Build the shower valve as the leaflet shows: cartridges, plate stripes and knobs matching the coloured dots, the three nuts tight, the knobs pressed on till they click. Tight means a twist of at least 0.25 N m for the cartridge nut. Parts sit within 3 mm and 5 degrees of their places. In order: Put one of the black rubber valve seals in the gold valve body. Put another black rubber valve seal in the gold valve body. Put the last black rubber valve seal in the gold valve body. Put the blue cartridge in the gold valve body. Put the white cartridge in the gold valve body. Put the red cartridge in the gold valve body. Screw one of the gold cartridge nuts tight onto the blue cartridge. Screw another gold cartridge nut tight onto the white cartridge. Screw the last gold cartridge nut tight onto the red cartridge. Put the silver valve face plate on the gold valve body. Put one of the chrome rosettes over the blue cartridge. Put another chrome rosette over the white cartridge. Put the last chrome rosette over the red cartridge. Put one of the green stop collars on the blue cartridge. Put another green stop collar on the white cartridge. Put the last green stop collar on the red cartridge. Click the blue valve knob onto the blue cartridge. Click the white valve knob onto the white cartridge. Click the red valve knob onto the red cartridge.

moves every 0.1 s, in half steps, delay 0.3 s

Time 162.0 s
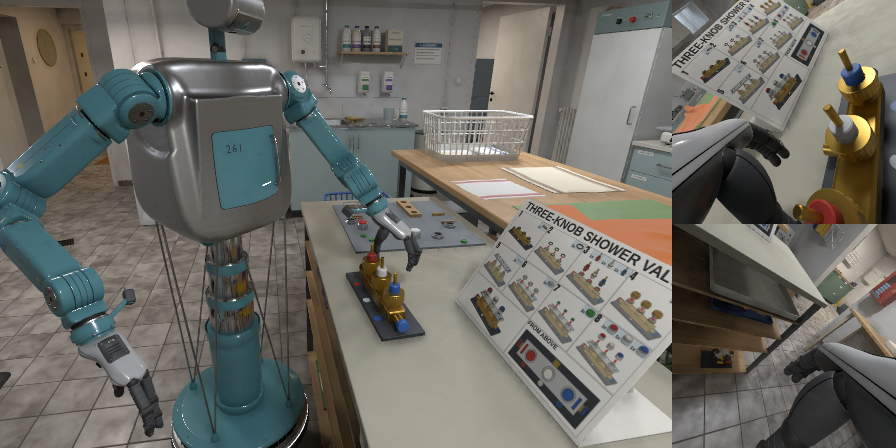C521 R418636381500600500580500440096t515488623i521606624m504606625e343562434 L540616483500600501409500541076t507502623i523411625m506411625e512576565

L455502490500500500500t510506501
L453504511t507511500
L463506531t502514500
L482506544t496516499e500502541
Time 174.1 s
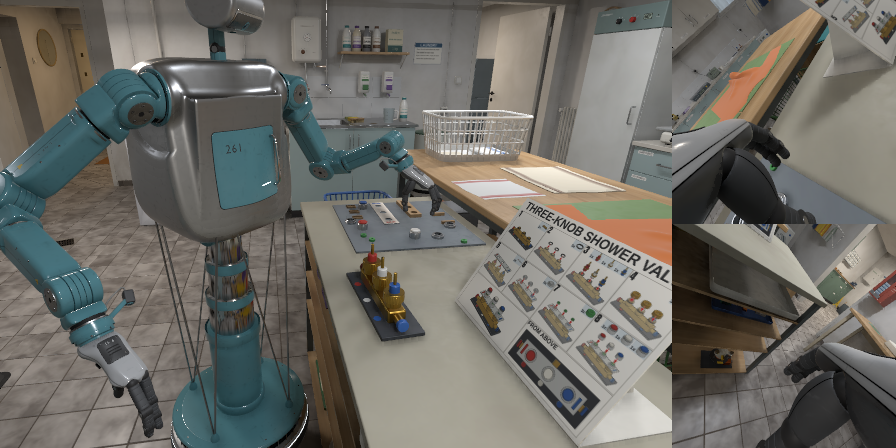C521 R417636381500600500580500440096t515488623i521606624m504606625e343562434 L568602550500600500404500530068t515494624i524412625m506411625e491578600

L488514608500482500500
L482514607500482500500
L475516606502482500500
L469518604502482500500
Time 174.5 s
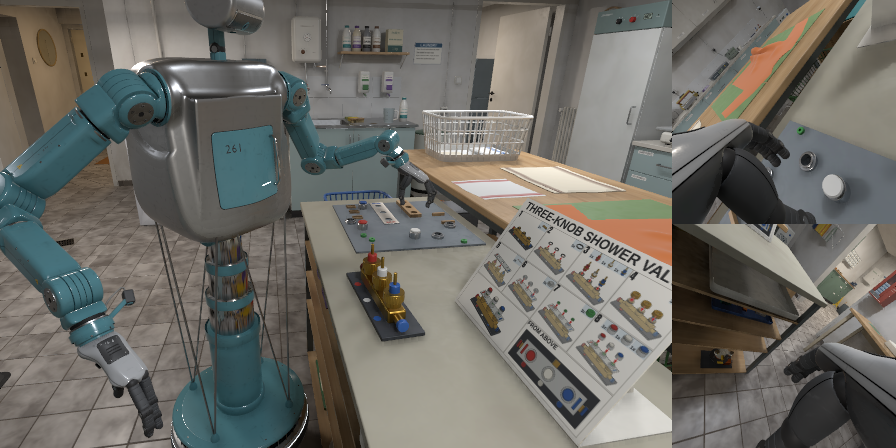C521 R417636381500600500580500440096t515488623i521606624m504606625e343562434 L569604573500600500401500516068t515494624i524412625m506411625e482575608

L464518602500482500500
L460520599500484500500
L455524598502484500500
L453528594502484500500
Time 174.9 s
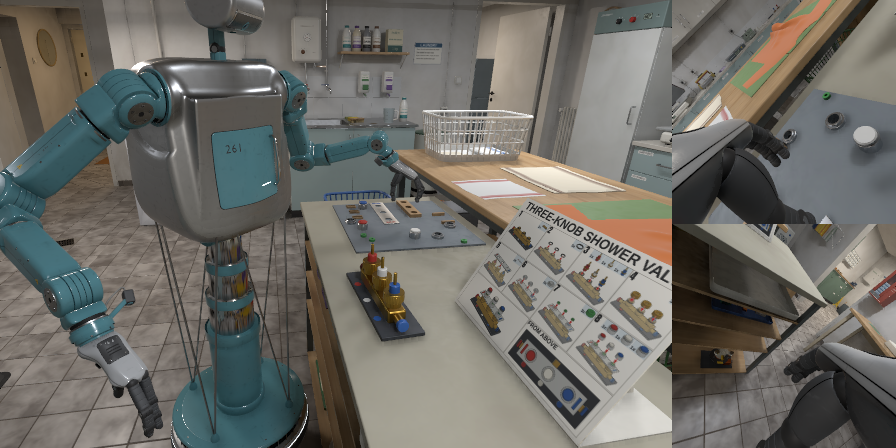C521 R417636381500600500580500440096t515488623i521606624m504606625e343562434 L564608596500600500400500503068t515494624i524412625m506411625e470574613

L456534582500486502500
L462538566500490502500
L477536541500494500500
L491528516
